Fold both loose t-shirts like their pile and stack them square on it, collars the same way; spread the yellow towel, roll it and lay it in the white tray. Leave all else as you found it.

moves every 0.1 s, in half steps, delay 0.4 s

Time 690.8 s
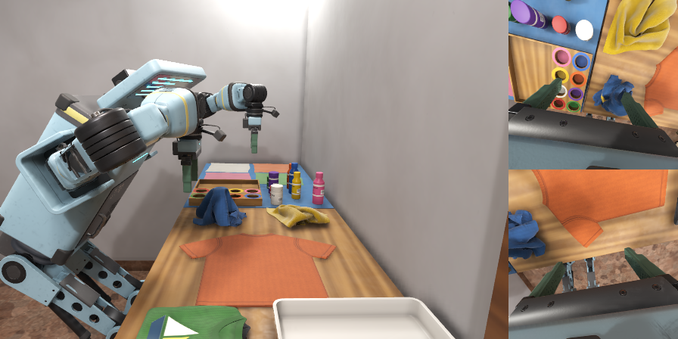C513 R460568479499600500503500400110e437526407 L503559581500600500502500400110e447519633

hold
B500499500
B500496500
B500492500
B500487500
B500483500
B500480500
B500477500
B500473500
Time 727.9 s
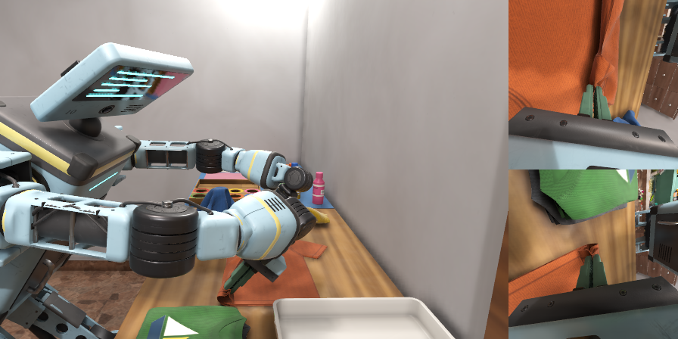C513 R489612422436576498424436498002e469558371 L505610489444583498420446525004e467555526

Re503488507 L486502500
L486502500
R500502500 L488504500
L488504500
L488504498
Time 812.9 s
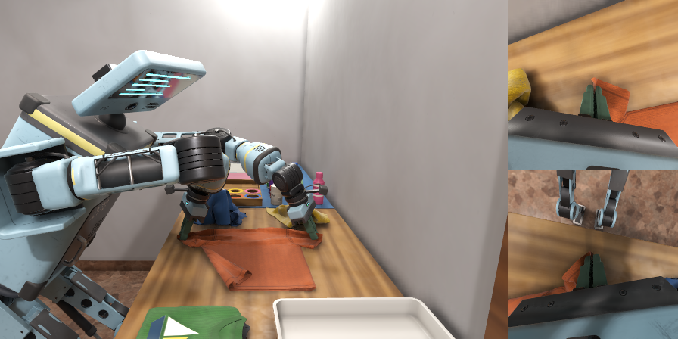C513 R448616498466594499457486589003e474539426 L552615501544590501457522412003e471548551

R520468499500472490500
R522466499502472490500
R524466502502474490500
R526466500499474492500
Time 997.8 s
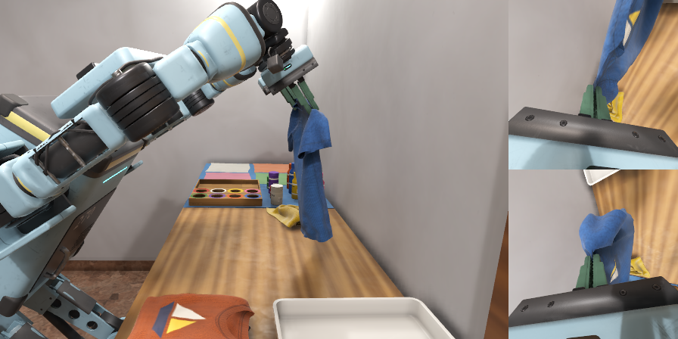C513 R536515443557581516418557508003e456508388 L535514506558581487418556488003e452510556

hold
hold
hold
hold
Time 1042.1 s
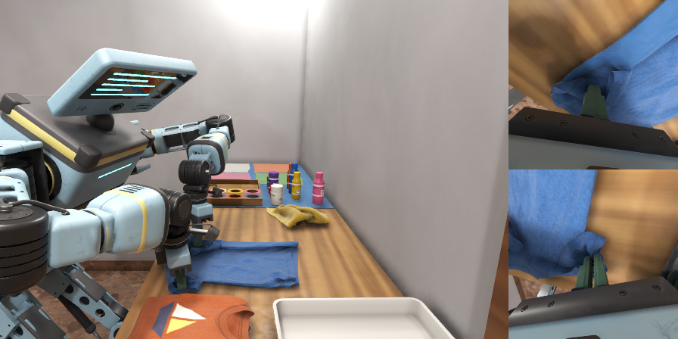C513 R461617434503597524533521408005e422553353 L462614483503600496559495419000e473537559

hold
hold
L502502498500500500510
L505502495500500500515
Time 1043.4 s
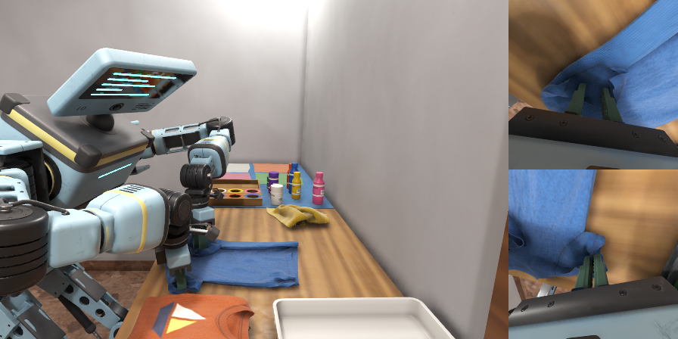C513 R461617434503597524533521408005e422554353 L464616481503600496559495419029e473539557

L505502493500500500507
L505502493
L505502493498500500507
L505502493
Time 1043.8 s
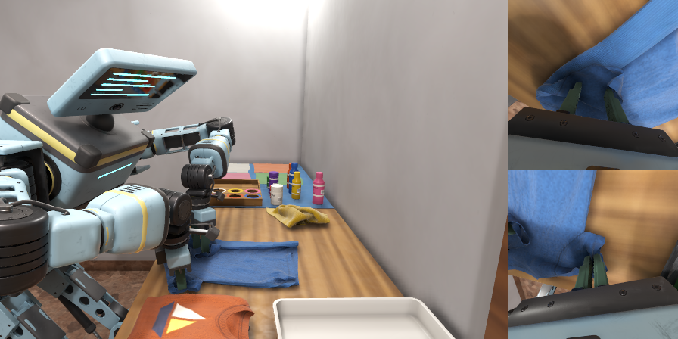C513 R461617434503597524533521408005e422554353 L465616479503600496559495419044e473539556

L505502493500500500500
hold
hold
hold
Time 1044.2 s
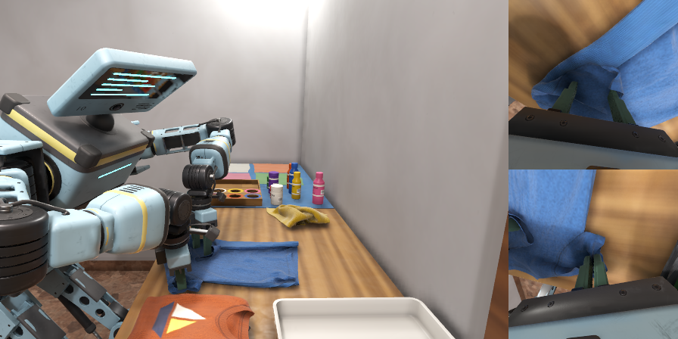C513 R461617434503597524533521408005e422554353 L466616478503600496559495419058e474539554

L502502498498500500505
L503502494498500500510
L503502494
L503502496500500500505
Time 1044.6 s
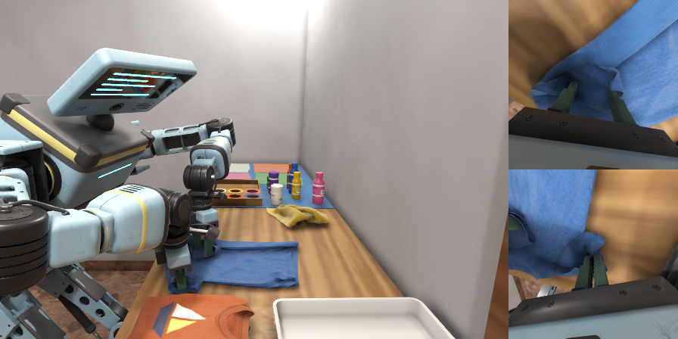C513 R461617434503597524533521408005e422554353 L466616477503600496559495419058e474540553

L505502495
L505502495500500500505e499494494
L503502494
L503502494
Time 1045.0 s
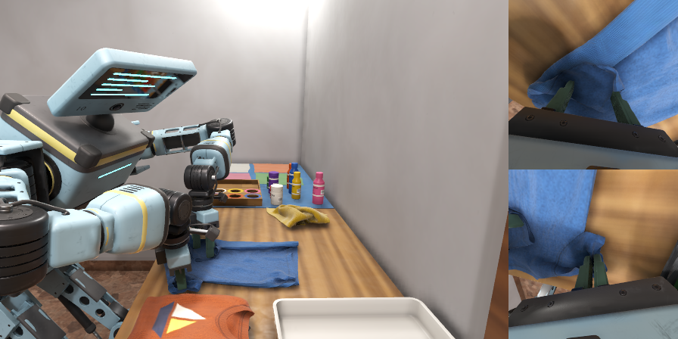C513 R461617434503597524533521408005e422554353 L467616476503600496559495419073e474540553

hold
L502500498
L500488498
L500474498
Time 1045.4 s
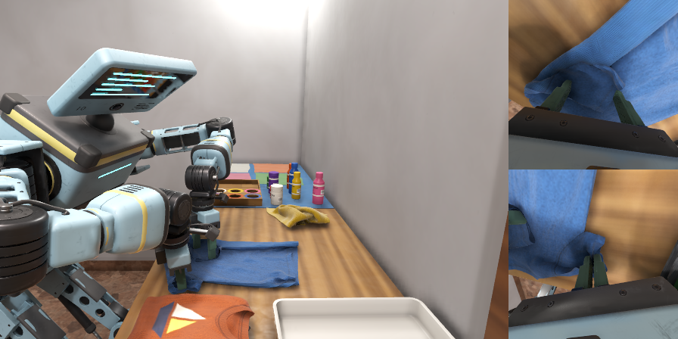C513 R461617434503597524533521408005e422553353 L467616476503600497559496419078e474539552

L500466500
L500464500
L500466500
L500470500
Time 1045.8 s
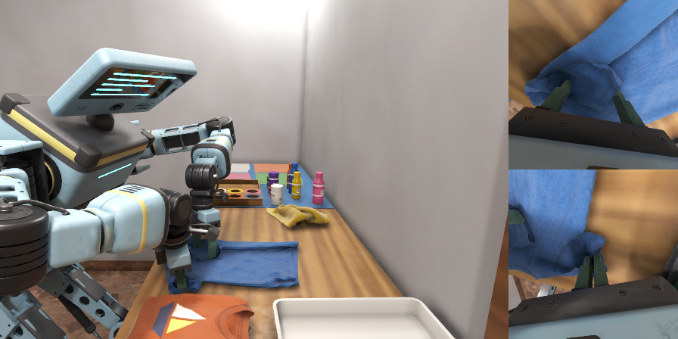C513 R461617434503597524533521408005e422553353 L468614475503600496559495419078e474539552

L500480500
hold
hold
hold
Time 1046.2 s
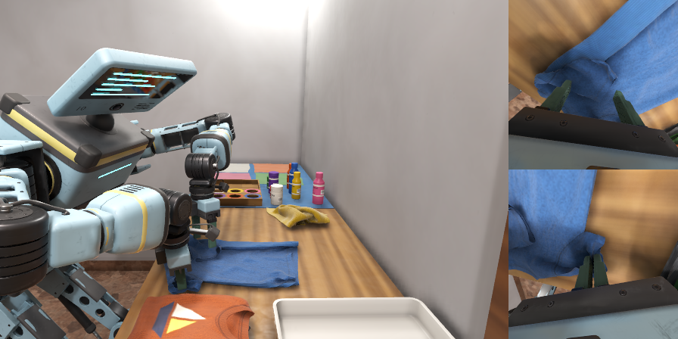C513 R461617434503597524533521408005e422553353 L468607475503600496559495419078e473535553

L513488508500506500495
L528474518502514500489
L537468522502518500500
L537472522502518502494
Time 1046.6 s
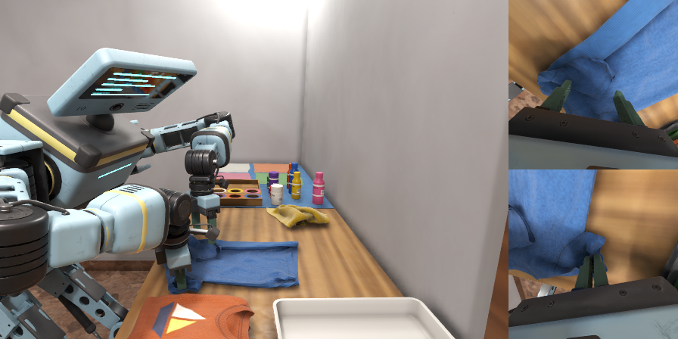C513 R461617434503597524533521408005e422553353 L468605475503600496559495419078e472534553

L537474520502518502500e495492517
L539476520504518501495e496492514
L541480520504516501500e496492512
L542486519504516503494
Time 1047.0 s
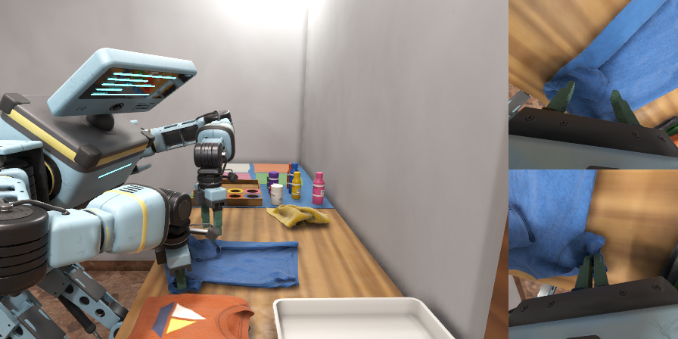C513 R461617434503597524533521408005e422553353 L474600479502600497550496414061e472533557

L544490519502518500500
L546494519502518500500
L548496519502518500500
L550500518502518500495
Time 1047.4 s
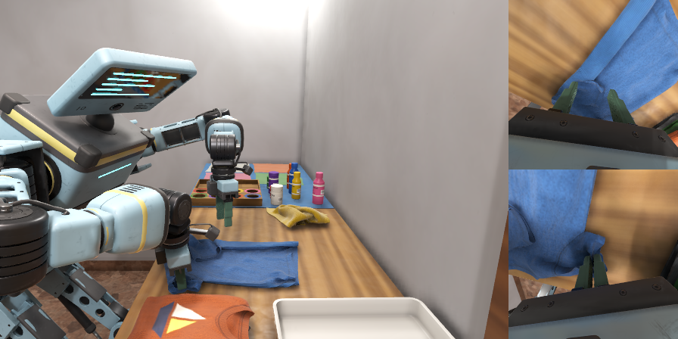C513 R461617434503597524533521408005e422553353 L482595483501600499539499408050e471531560

L552502518500520500500
L552502518500520500497
L554502518500518498500
L556502517500518498500
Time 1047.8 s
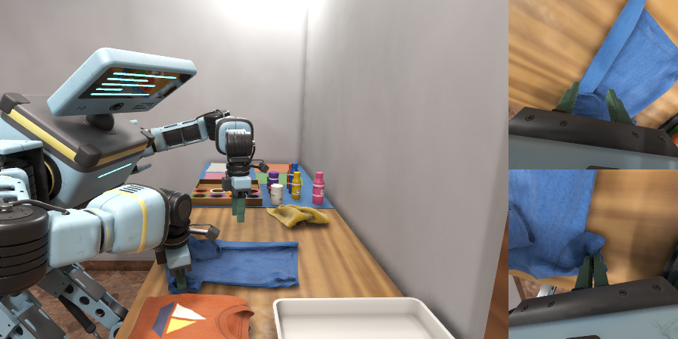C513 R461617434503597524533521408005e422553353 L492594487500600500526500403045e471533562

L556504517500520500500e504506488
L560506517500520500495e504506484
L562508518500518500500
L562510518500518500497
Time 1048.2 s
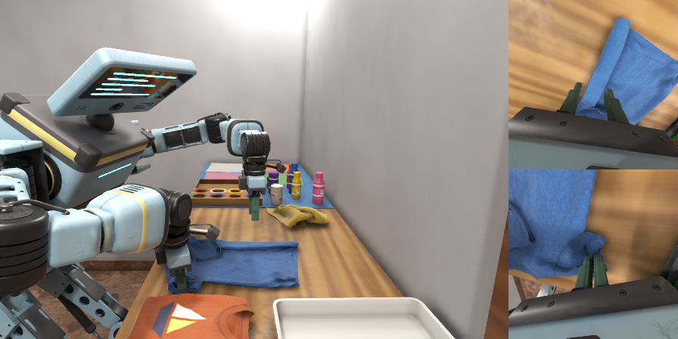C513 R461617434503597524533521408005e422553353 L504594491500600500512500401042e472536562

L564512516500520498500
L562512516500518498500
L537508510500512500500
L512504504
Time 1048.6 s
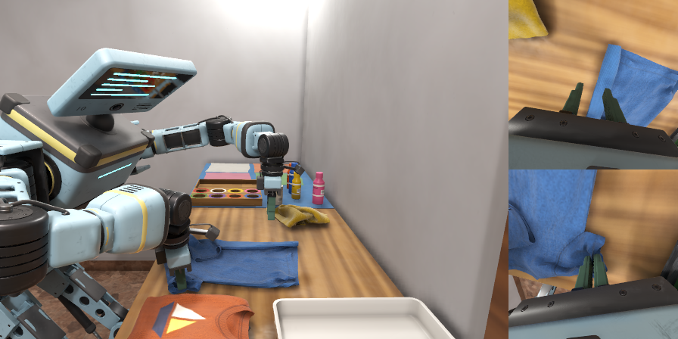C513 R461617434503597524533521408005e422554353 L517596495499600500497500400034e473538559

L502500500500500498500
hold
L500500498500500500493
L502508488500500500500
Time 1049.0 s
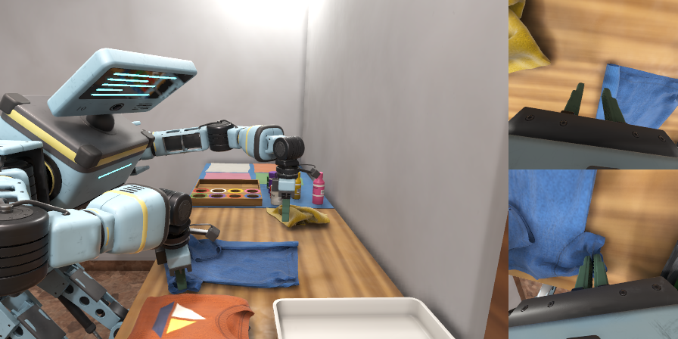C513 R461617434503597524533521408005e422554353 L527598497499600500486499401034e474542554

L503514478500500500487
L506518475
L506520477500500500494
L505520479
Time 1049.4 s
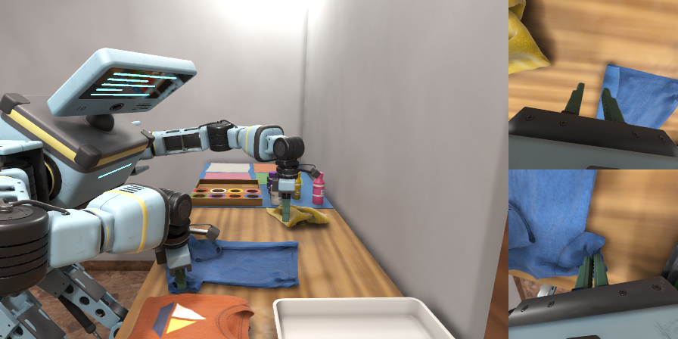C513 R461617434503597524533521408005e422554353 L528598497500600500486500401027e474542553

L503520480500500500494
L502520484
L504520486500500498494
L503518490e502504486
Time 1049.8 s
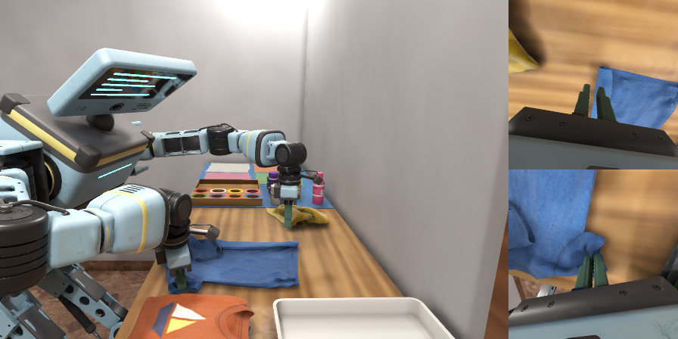C513 R461617434503597524533521408005e422554353 L529602492500600500486500401014e475544548

L501520492500500500500e500504490
L501520496
L500524498
L500524498
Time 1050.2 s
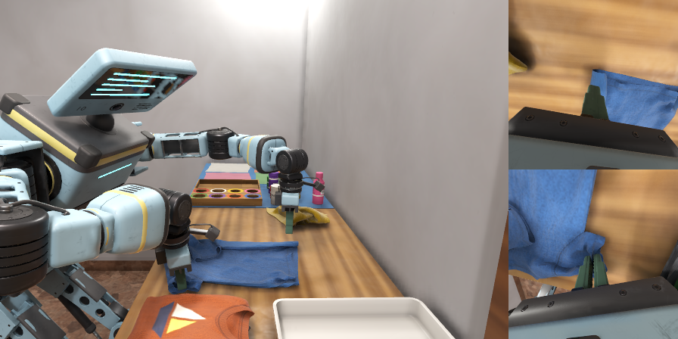C513 R461617434503597524533521408005e422554353 L529606488500600500486500401000e475547544

L500524498
L500520498
L498516498
L499508496
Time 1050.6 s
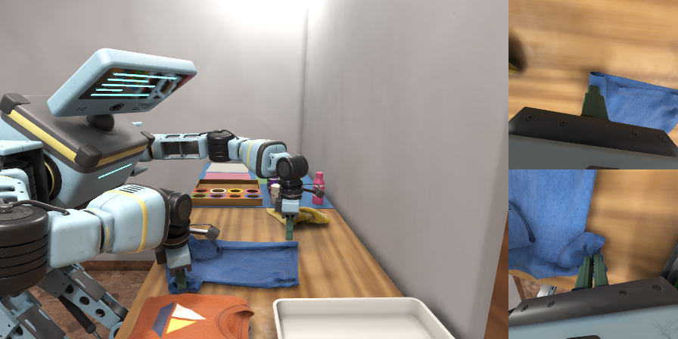C513 R461617434503597524533521408005e422554353 L530611487500600500486500401000e475548542

L499504492
L498502486
L496502483
L498500484
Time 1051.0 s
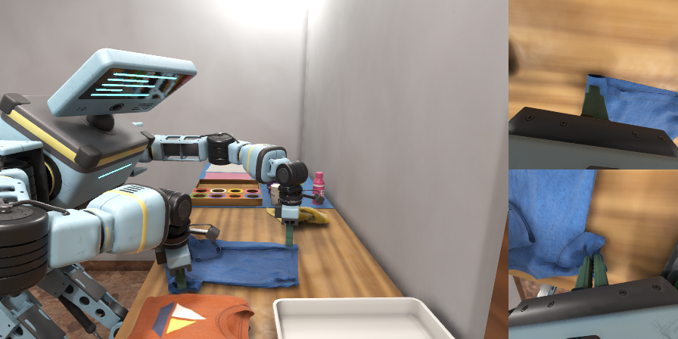C513 R461617434503597524533521408005e422554353 L529615487500600500486500401000e475551542

L498500484
L497502481
L497502481
L499500482
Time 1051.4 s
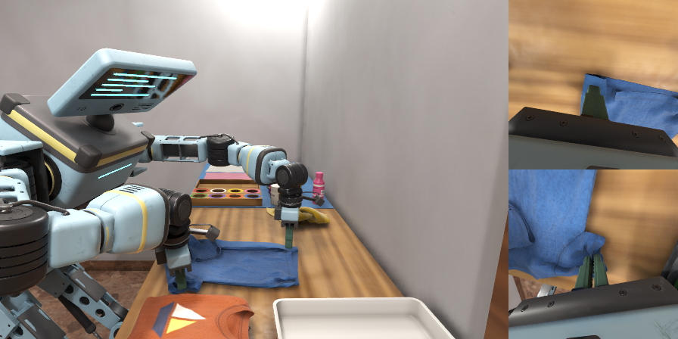C513 R461617434503597524533521408005e422554353 L529615484500600500486500401000e475552539

L499500482
L498502486
L498502490
hold
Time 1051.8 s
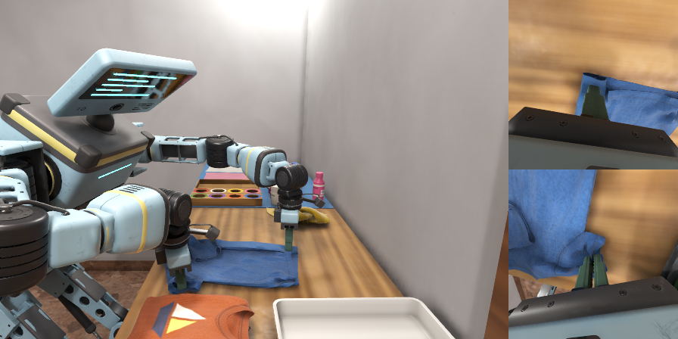C513 R461617434503597524533521408005e422554353 L528615480500600500486500401000e474552536

hold
hold
L500502500
L500504500
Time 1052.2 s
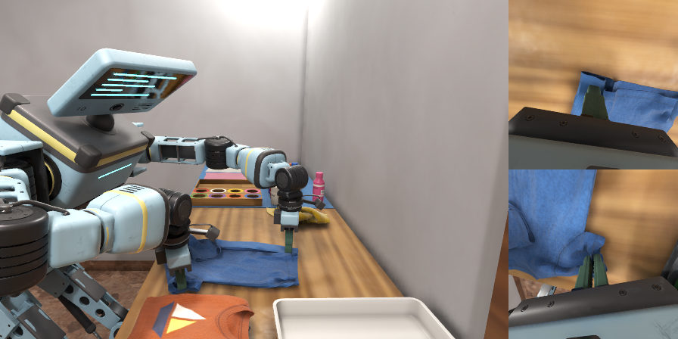C513 R461617434503597524533521408005e422554353 L528616477500600500486500401000e474553532

L500506500
hold
L502502502
L501502506
L500502510
L502502510
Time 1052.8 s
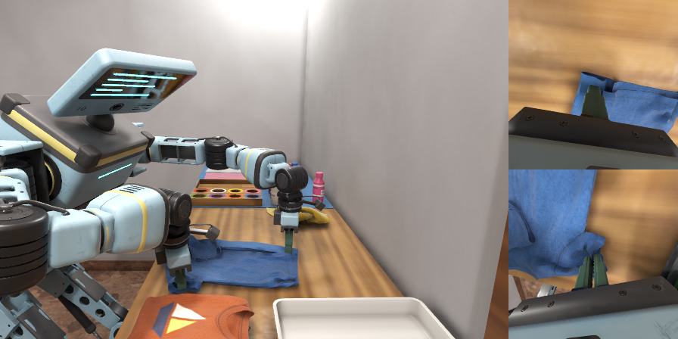C513 R461617434503597524533521408005e422554353 L528616477500600500486500401000e474553532

L503502509
L501502508
hold
hold
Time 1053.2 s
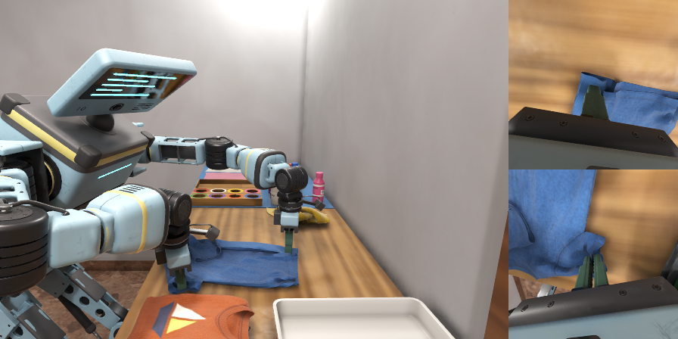C513 R461617434503597524533521408005e422554353 L528616478500600500486500401000e474553534

hold
R501488506496506501500
R502476512491514503500
R502470516490518502500e527472520
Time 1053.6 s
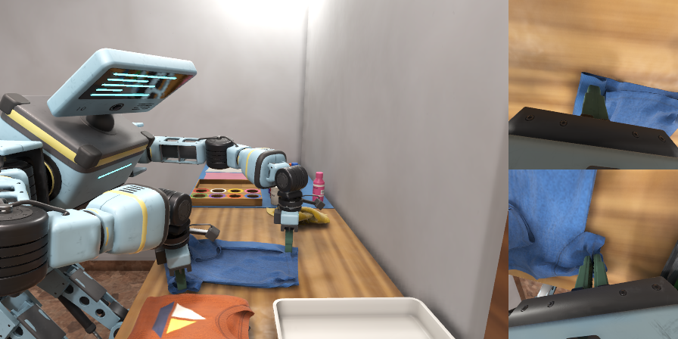C513 R461617434503597524533521408005e422554353 L528616480500600500486500401000e474553535

R501470518491518505500 Le501492496
R503468521491518505500
R505466521490518502500
R503468523490516502500
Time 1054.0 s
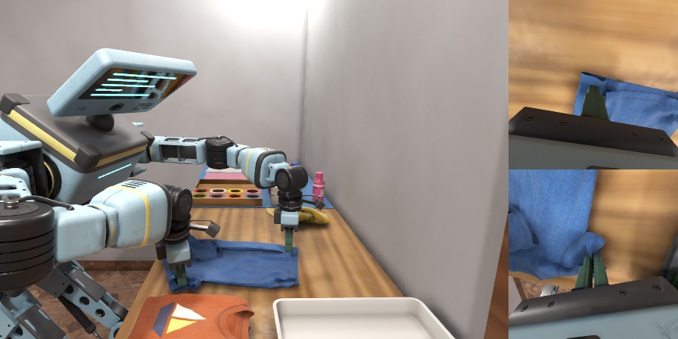C513 R461614435504598521528519406005e425552355 L528616480500600500486500401000e474553535

R502466525489516504500
R504468527491518505500
R506472529491518503500
R503476531490516502500
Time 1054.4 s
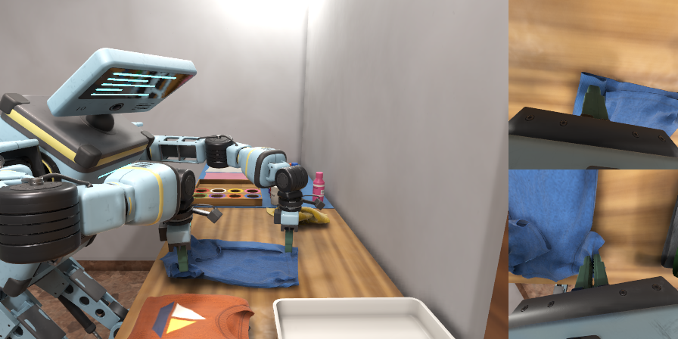C513 R461607439503599513515512402005e431546360 L528617480500600500487500401000e474552535

R503478531489516504500
R504482529489518504500
R506486529491518503500
R505492531491516503500
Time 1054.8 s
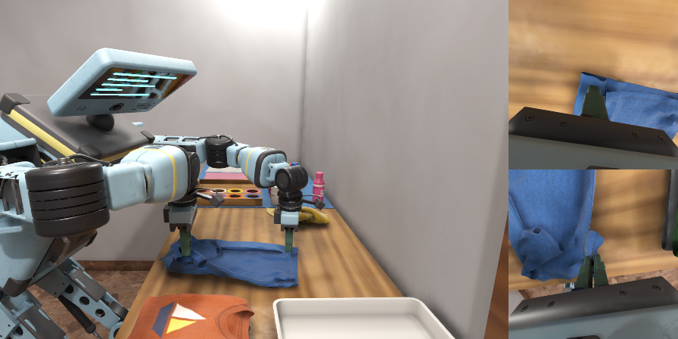C513 R462601445502600505502505400005e438540368 L528616480500600500486500401000e474552535

R503498531489518504500
R503502531489518504500
R505506531491516503500e519488545
R506510529491516503500
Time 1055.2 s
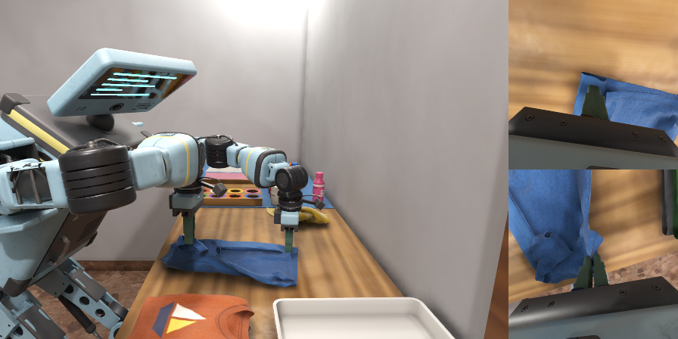C513 R463597451499600497489497401005e444536378 L528616480500600500486500401000e474552535

R506514527490518502500
R504518527490518502500
R504520527491518503500
R502522525491516505500
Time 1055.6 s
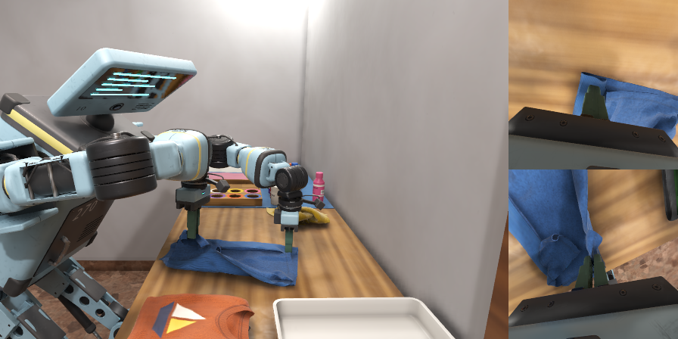C513 R464597458495599490476489404005e449534389 L528616480500600500486500401000e474552535

R503522523489516504500
R503522521490518502500
R503522519491518503500
R504522517491518503500
